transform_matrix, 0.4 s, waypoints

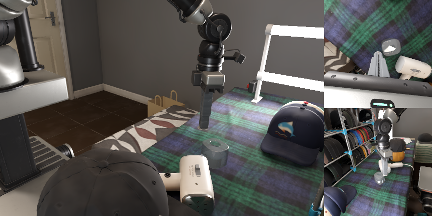R 485 365 103, 0 0 -100, 68 -73 0, 2. Camera 767 -202 417, -57 72 -40, 78 62 2
matrix: 0.732 0.681 -0.002 0.485 0.681 -0.732 0.001 0.365 0.000 -0.002 -1.000 0.103; gripper: 0.002

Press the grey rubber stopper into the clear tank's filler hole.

matrix: 0.456 0.890 -0.002 0.524 0.890 -0.456 0.001 0.353 0.000 -0.002 -1.000 0.100; gripper: 0.000
